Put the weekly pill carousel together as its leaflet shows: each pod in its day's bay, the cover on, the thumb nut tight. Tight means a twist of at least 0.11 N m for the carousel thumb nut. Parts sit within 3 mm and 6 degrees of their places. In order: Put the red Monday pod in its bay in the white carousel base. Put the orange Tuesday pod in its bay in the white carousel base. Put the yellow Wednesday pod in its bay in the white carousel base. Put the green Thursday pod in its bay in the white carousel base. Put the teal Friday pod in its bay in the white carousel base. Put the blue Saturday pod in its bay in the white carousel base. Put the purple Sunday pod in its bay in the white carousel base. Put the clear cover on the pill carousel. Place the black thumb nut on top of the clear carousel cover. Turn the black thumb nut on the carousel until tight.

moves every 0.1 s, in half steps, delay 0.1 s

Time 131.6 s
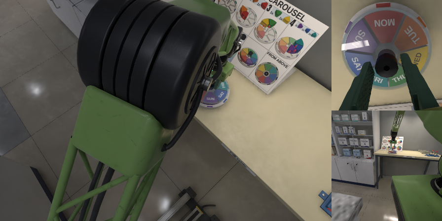C564 R542687368501600500428500570042e498551289

R500500500500502500460
R500500500500500500460
hold
hold
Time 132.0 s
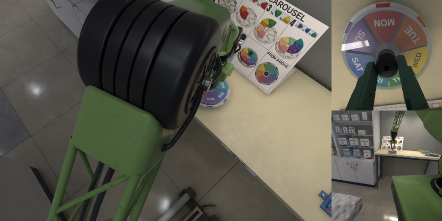C564 R542687368501600500429500570030e498551289

hold
R500500500500504500500
R500500500500532500500
R500500500500564500500
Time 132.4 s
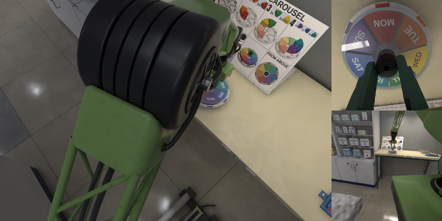C564 R542687368501600500436500577030e498551289

R500500500500580500500
R500500500500584500500
R500500500500584500500
R500502500500584500500
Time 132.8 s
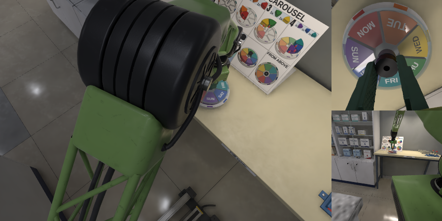C564 R542687368501600500491500600030e498551289

R500502500500584500500
R500502500500584500500
R500502500502584500500
R500502500502584500500
